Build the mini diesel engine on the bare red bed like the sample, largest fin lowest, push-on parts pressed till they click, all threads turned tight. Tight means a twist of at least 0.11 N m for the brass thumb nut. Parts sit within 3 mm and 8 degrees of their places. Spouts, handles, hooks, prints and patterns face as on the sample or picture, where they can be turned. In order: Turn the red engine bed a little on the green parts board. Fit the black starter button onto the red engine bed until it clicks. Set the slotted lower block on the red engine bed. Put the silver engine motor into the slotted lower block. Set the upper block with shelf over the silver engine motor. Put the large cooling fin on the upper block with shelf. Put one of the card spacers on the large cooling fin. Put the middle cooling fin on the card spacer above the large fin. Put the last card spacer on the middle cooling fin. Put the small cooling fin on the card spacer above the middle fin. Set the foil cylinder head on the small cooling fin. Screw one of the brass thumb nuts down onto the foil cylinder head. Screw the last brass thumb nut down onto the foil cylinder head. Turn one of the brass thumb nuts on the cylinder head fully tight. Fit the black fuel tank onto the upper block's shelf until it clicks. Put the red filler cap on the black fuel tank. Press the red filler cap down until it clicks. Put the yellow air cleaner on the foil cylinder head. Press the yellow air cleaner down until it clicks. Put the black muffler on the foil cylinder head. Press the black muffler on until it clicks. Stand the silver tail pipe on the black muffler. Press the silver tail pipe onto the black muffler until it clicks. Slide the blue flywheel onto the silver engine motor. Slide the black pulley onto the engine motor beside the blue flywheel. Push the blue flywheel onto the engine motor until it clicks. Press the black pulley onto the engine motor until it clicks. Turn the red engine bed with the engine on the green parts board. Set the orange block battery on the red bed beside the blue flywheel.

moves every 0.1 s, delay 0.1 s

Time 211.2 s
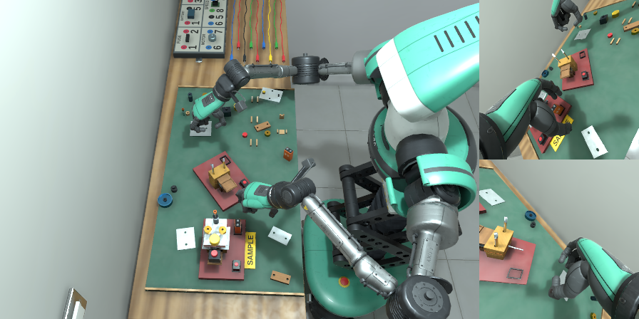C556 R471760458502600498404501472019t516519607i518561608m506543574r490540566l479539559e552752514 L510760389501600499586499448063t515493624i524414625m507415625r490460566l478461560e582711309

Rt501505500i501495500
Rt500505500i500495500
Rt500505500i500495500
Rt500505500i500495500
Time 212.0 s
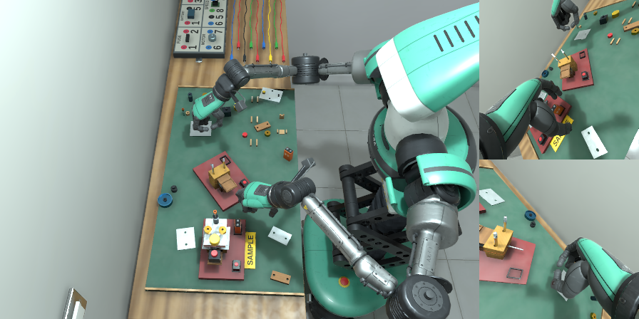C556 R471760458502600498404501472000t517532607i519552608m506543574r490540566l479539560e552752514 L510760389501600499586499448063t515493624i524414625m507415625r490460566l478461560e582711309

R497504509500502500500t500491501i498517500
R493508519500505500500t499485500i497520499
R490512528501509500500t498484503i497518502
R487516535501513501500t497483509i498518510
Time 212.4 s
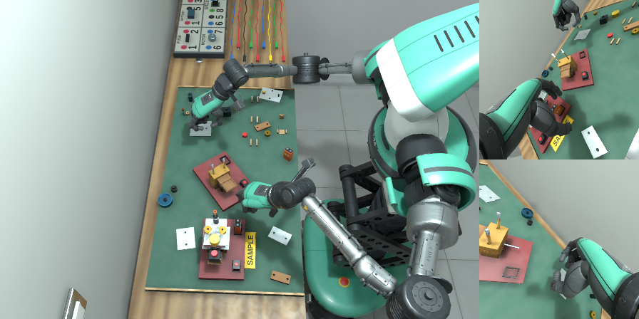C556 R469763464502600498403501477020t517523607i517571608m506543574r490540566l479539560e553753516 L510760389501600499586499448063t515493624i524414625m507415625r490460566l478461560e582711309

R485520540502515501500t498488510i499510510
R486523538502514500500i500507508
R489525530501510500500t500497503i500502503
R493523518500506501500
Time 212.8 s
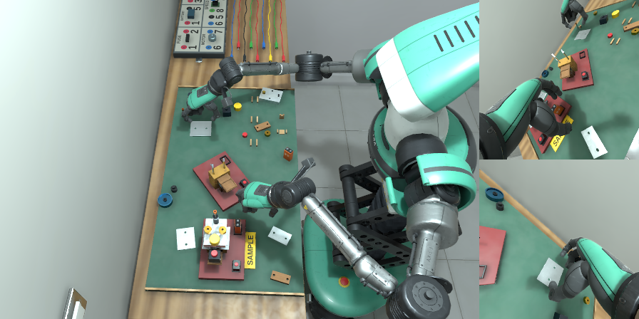C556 R463771479501600500400501496041t514508618i515586619m506543574r490540566l479539560e556755520 L510760389501600499586499448063t515493624i524414625m507415625r490460566l478461560e582711309

R497519508t501499501
R500512501
R501505499501500500500
hold
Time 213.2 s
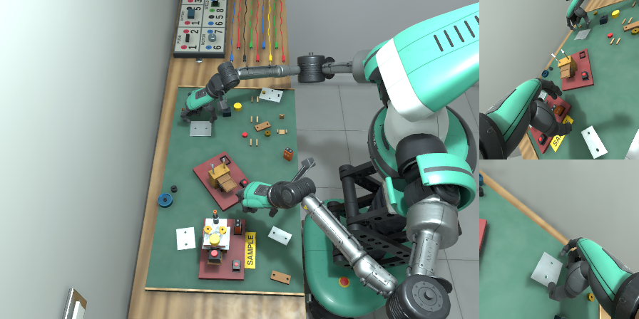C556 R462778482501600500400501500043t515507619i515586620m506543574r490540566l479539560e558757520 L510760389501600499586499448063t515493624i524414625m507415625r490460566l478461560e582711309

hold
hold
R500504500
R501509500
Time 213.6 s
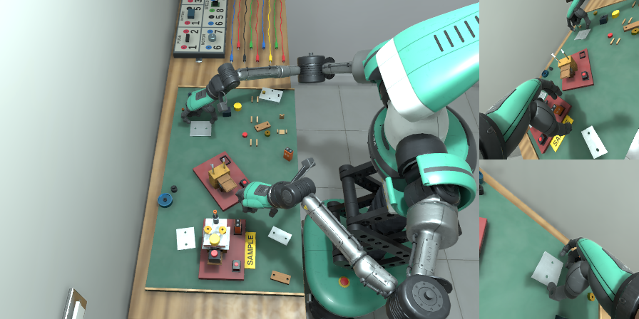C556 R462779482501600500400501500043t516507619i515586620m506543574r490540566l479539560e558757520 L510760389501600499586499448063t515493624i524414625m507415625r490460566l478461560e582711309

R501513500
R500513500
R500512500
R501511500
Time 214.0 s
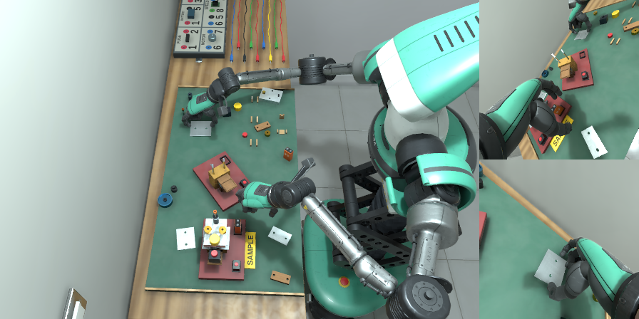C556 R462784482501600500400501500043t516507619i515586620m506543574r490540566l479539560e559759520 L510760389501600499586499448063t515493624i524414625m507415625r490460566l478461560e582711309

R500506500501500500500
hold
hold
Rt499500500
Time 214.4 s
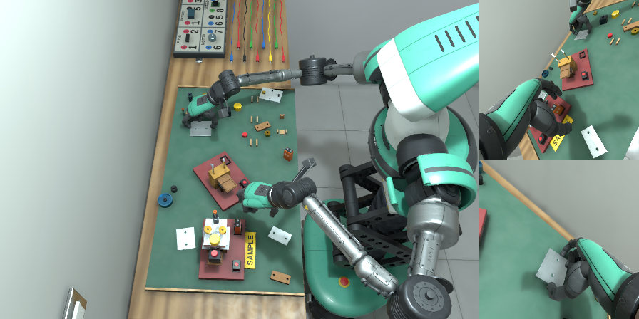C556 R462785482500600501400500500043t515507619i515586619m506543574r490540566l479539560e559759520 L510760389501600499586499448063t515493624i524414625m507415625r490460566l478461560e582711309

R501505501t499502497i500497496
R501506501t500505492i500495492
R500506501
Rt500505493
R500502500t500503502i501495502
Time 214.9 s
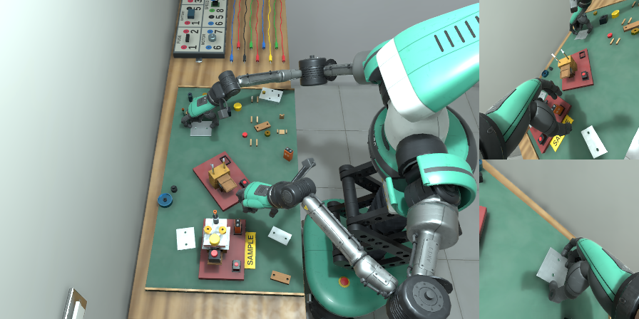C556 R462786482501600501400501500040t516509612i515586612m506543574r490540566l479539560e559760520 L510760389501600499586499448063t515493624i524414625m507415625r490460566l478461560e582711309

Rt499506503i501491502m500500498r500500498l500501498
Rt499508503i501488501m500500497r500500497l501500497
Rt499508500m500500497l501500497
Rt500508499i502489498m500500497r500500497l501500497
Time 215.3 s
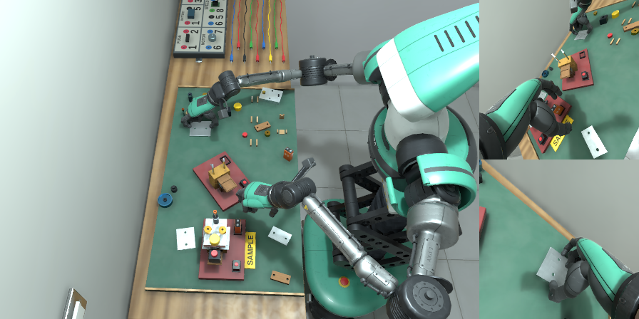C556 R462786482500600501400500500039t515510614i514585615m506544572r490540564l479539557e559759520 L510760389501600499586499448063t515493624i524414625m507415625r490460566l478461560e582711309

Rm500500497r500500497
Rm500500497l500500498
R501503500t500510499i502487498m500500497r500500497l500500498
R501498500t500512498i502485497m500500497l500500498
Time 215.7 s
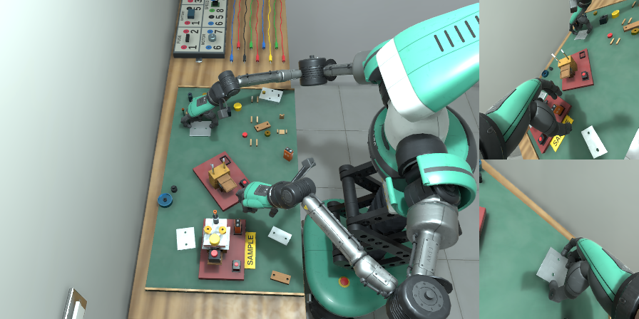C556 R462786482501600501400501500039t516510614i515585614m506544568r490540561l479539555e559759520 L510760389501600499586499448063t515493624i524414625m507415625r490460566l478461560e582711309

R501492500m500500497r500501497l500501498
R500481499m500500497l500501498
R501471496500499500500i501485497r500501498
R505463485499496500500
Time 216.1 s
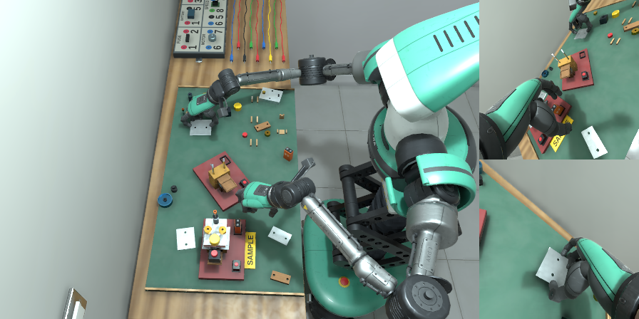C556 R462781482501600501400501500039t516510614i515585614m506544564r490541558l479540552e558757520 L510760389501600499586499448063t515493624i524414625m507415625r490460566l478461560e582711309

R508459474499491500500m500501499r500501499l500501499e488485495
R512462461499487499500
R515467453498484499500
R516472448498482499500r499501499l500501500
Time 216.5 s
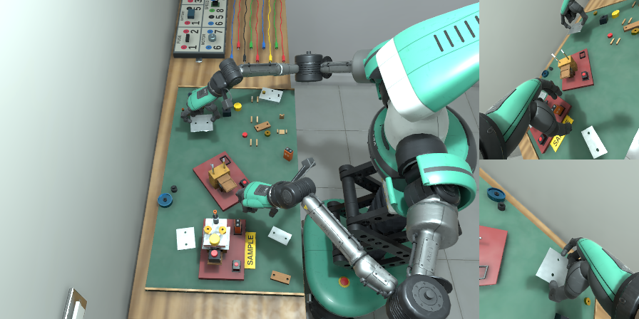C556 R466766470501600500401501486040t516510614i515585614m506545563r490542557l478541551e553752516 L510760389501600499586499448063t515493624i524414625m507415625r490460566l478461560e582711309

R516474447498482500500
R517474447498482500500
R517475448498482499500
R516476449498483499500
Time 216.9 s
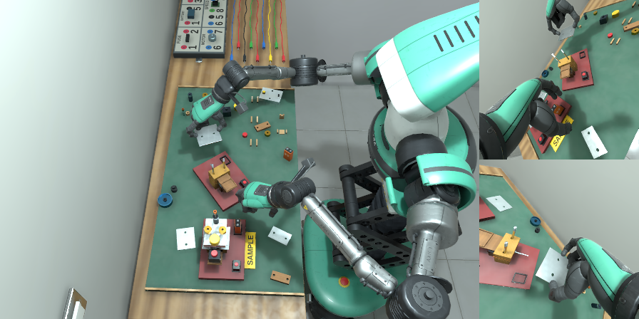C556 R473755448502600498408501461040t516510614i515585614m506545563r490542556l478542551e547749507 L510760389501600499586499448063t515493624i524414625m507415625r490460566l478461560e582711309

R515479451499485499500
R513487459499490499500e492489480
R510496469499495500500e495491490
R505507483e498495501
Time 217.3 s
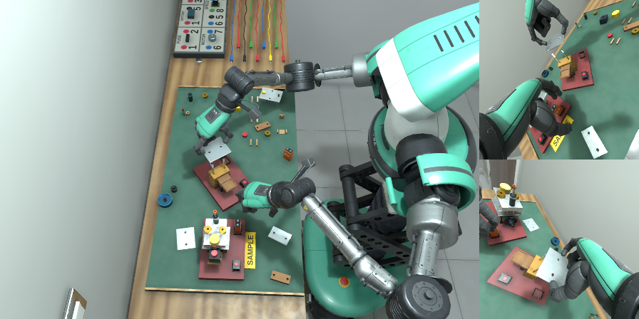C556 R479748429504600497416501445040t516510614i515585614m506545563r490542556l478542551e544744498 L510760389501600499586499448063t515493624i524414625m507415625r490460566l478461560e582711309

R502512494
R501509500
hold
R500500500
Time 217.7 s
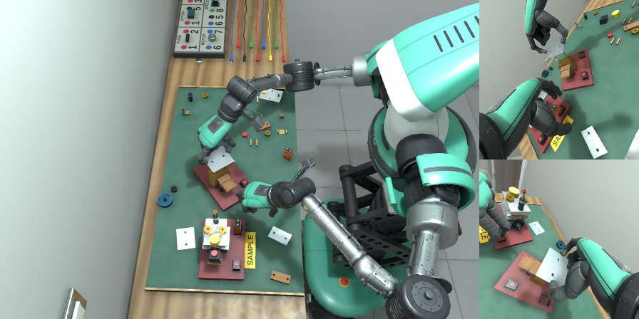C556 R479752426503600496417501445040t516510614i515585614m506545563r490542556l478542551e544745499 L510760389501600499586499448063t515493624i524414625m507415625r490460566l478461560e582711309

hold
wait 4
R501501499500499500500
R501503499500498500500
R501504499
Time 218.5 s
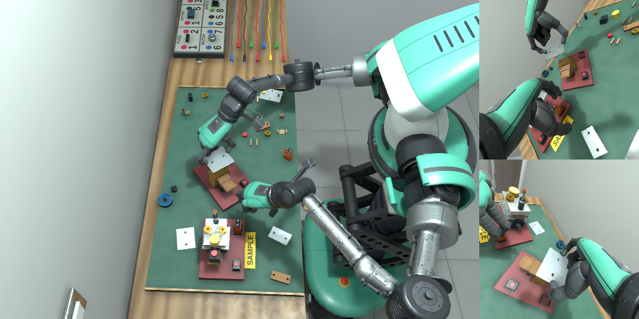C556 R480752426503600496417501444040t516510614i515585614m506545563r490542556l478542551e544745499 L510760389501600499586499448063t515493624i524414625m507415625r490460566l478461560e582711309

R500505500
R500505500
R500505500
R500505500
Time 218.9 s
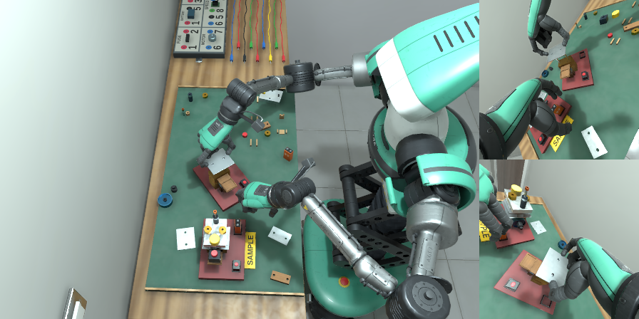C556 R480754426503600496418501443040t516510614i515585614m506545563r490542556l478542551e545746500 L510760389501600499586499448063t515493624i524414625m507415625r490460566l478461560e582711309

R500505500
R501505500
R501505500
R501505500
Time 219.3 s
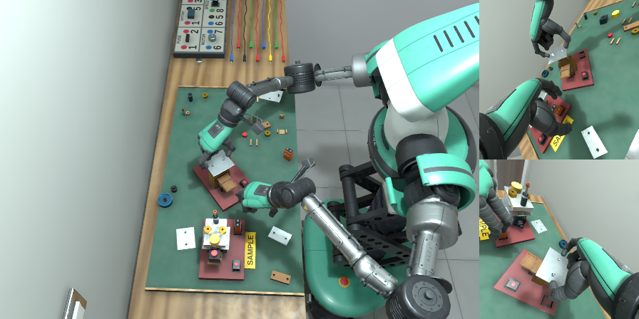C556 R480756426503600496418501443040t515510614i515585614m506545563r490542556l478542551e545747500 L510760389501600499586499448063t515493624i524414625m507415625r490460566l478461560e582711309

R500504500
R500503500
R500500500
hold
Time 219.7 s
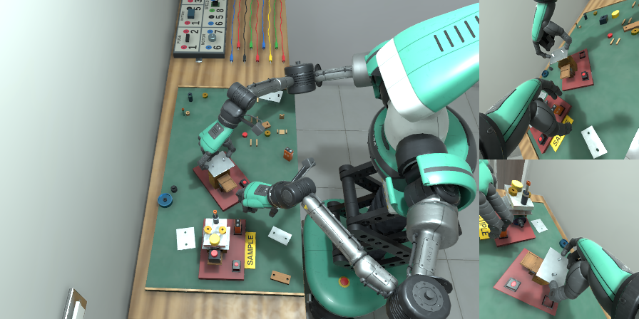C556 R480757426503600496418501443040t515510614i515585614m506545563r490542556l478542551e545748500 L510760389501600499586499448063t515493624i524414625m507415625r490460566l478461560e582711309

hold
hold
hold
hold
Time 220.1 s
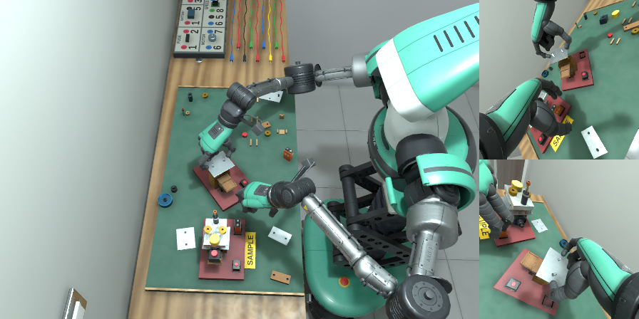C556 R480757426503600496418501443040t515510614i515585614m506545563r490542556l478542551e545748500 L510760389501600499586499448063t515493624i524414625m507415625r490460566l478461560e582711309

R500500499
R501501499501499501500
R500501499
R499501499
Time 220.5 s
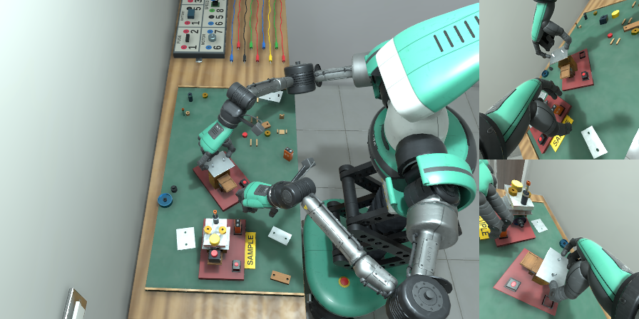C556 R480757426503600497418500443040t515510614i514585614m506545563r490542556l478542551e545747500 L510760389501600499586499448063t515493624i524414625m507415625r490460566l478461560e582711309

hold
R499501500t499513498r500501500
R499501501
R500500502
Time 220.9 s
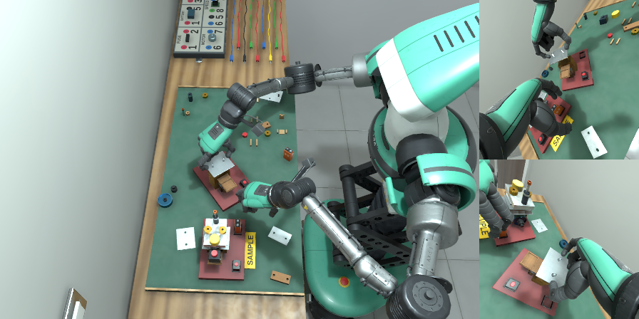C556 R479757426502600497418501443040t515510614i515585614m506545563r490543556l478542551e545748500 L510760389501600499586499448063t515493624i524414625m507415625r490460566l478461560e582711309

R501499501
R502499501
hold
R501499499
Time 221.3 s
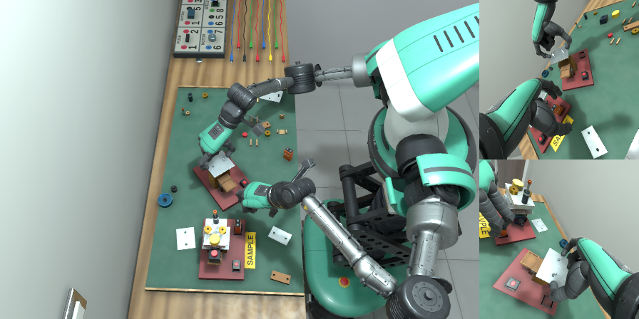C556 R480757426502600497418500443040t514510614i515585614m506545563r490543556l478542551e545748500 L510760389501600499586499448063t515493624i524414625m507415625r490460566l478461560e582711309

hold
R501499499
R500500499
R500500500
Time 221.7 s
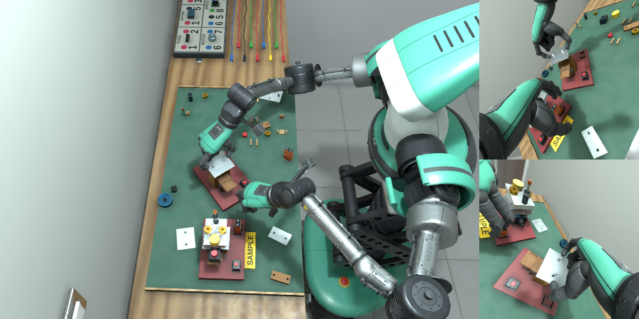C556 R480757426503600497418501443040t514510614i515585614m506545563r490543556l478542551e545748500 L510760389501600499586499448063t515493624i524414625m507415625r490460566l478461560e582711309

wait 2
R500500500
R500502500
hold
Rt502513498
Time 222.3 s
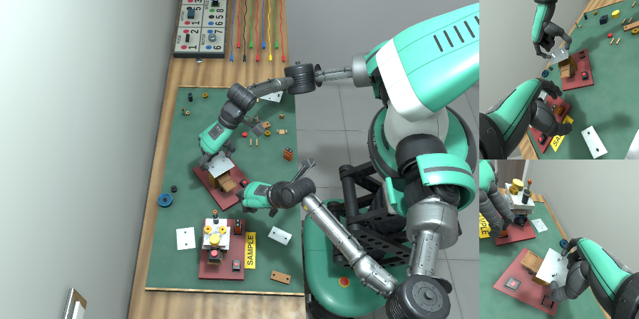C556 R479758426503600497418501443040t514510614i515585614m506545563r490543556l478542551e545748500 L510760389501600499586499448063t515493624i524414625m507415625r490460566l478461560e582711309

hold
hold
R500505500
R500511500
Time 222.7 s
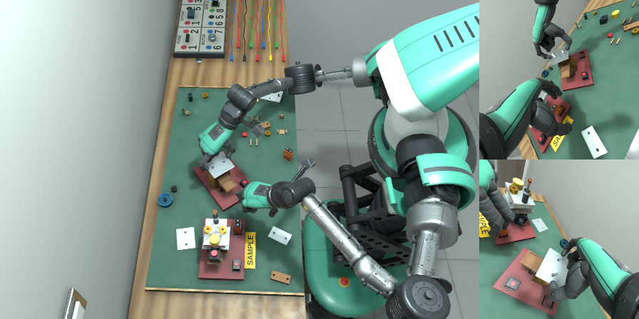C556 R479758426502600497418500443040t515510614i515584614m506545563r490543556l478542551e545748500 L510760389501600499586499448063t515493624i524414625m507415625r490460566l478461560e582711309

R501516500
R501516500
R501514500
R500509500
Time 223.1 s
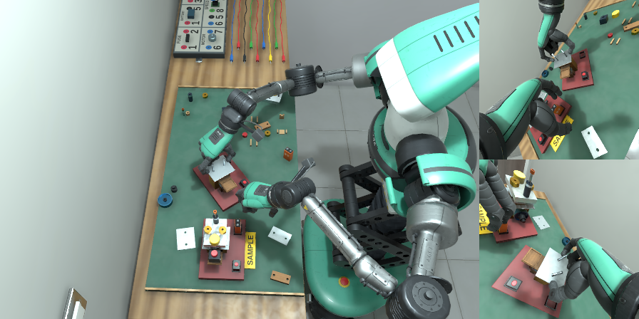C556 R479765426503600497418501443040t515510614i515584614m506545563r490543556l478542551e547751501 L510760389501600499586499448063t515493624i524414625m507415625r490460566l478461560e582711309

hold
R500501500
R500501500
hold
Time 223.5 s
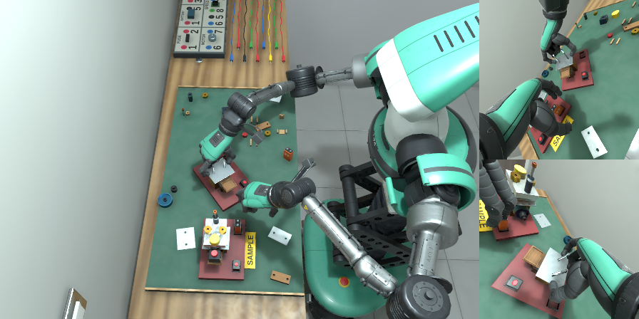C556 R479766426503600497418501443040t515510614i515585614m506545563r490543556l478542551e547752501 L510760389501600499586499448063t515493624i524414625m507415625r490460566l478461560e582711309

Rt500510498i501489498
Rt500503500i500496500
Rt500499501i500500501
R500500500t500498503i500502503
Rt500498504i500503504
Rt500497505i500503504
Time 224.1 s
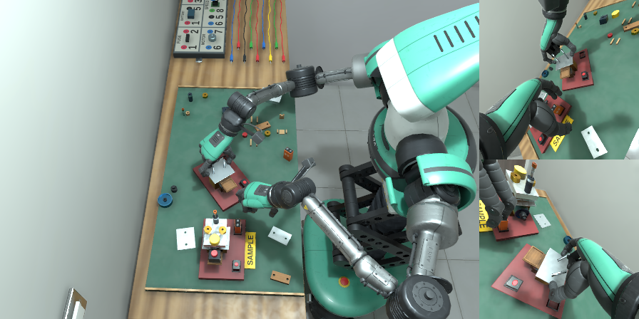C556 R479766426503600497418501443043t515508617i515587617m506545563r490543556l478542551e547752501 L510760389501600499586499448063t515493624i524414625m507415625r490460566l478461560e582711309

Ri500502503
Rt500499502
hold
R500498500t500501500
R500495500t500502500
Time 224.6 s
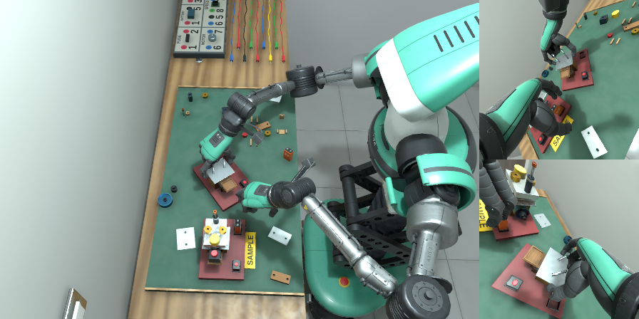C556 R479766426503600497418501443048t515505620i514590620m506545563r490543556l478542551e547752501 L510760389501600499586499448063t515493624i524414625m507415625r490460566l478461560e582711309

R500492500t500503500i501498500
R500491500
Rt500501499m500499504r500500503l500500502
Rt500499499m500498507r500498506l501498505
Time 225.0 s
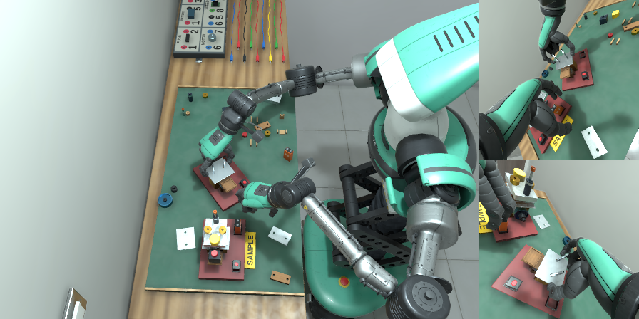C556 R479763426502600497418501443044t515507620i515588620m506545563r490543556l478542551e547751501 L510760389501600499586499448063t515493624i524414625m507415625r490460566l478461560e582711309

Rm500498507r500499504l501497505
Ri500499501m500500506r500498505l501498505
R501498500t500502498i500496496m500501505r500499505l500499504
R501490500t500504498i500497500
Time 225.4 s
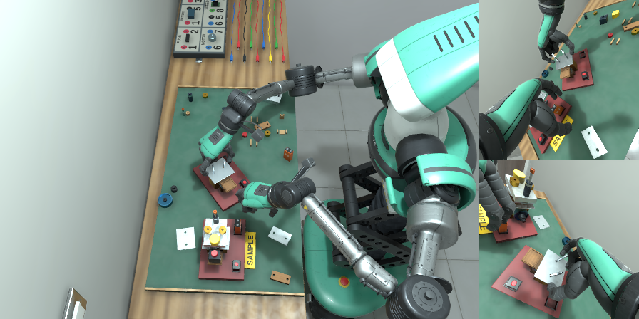C556 R479763426503600497418501443044t515506619i515587620m506543572r490541563l479539557e547751501 L510760389501600499586499448063t515493624i524414625m507415625r490460566l478461560e582711309

R500479501t500507500i500494500m500501500r500500501l500500501
R500465502t500502496i500499498m500500501r500500501l501500501
R500455506500501500500t500503500i500496498m500500499r500500499l501500500
R500457513t500506500i500493498m500500497r500500497l501500498
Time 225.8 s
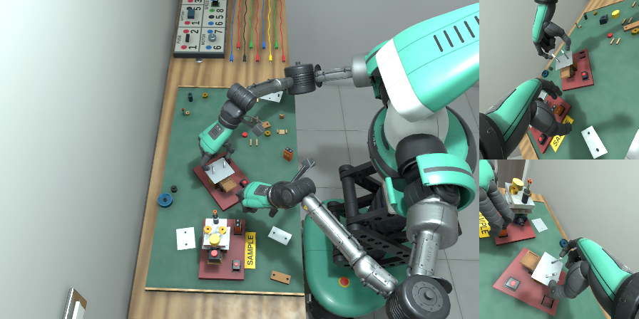C556 R479753426502600497418500443036t515512616i515582618m506544574r490541566l479539559e544744499 L510760389501600499586499448063t515493624i524414625m507415625r490460566l478461560e582711309

R500467521500502500500t500499499i500502500m500500501r500500501l500500501
R500487530t500502498i500499499m500500501r500500501l500501500
R501503538500503500500t500505498i500496499m500500498r500500498l500501498
R505521546501503500500t500498500i500501500m500500501r500500501l501500500
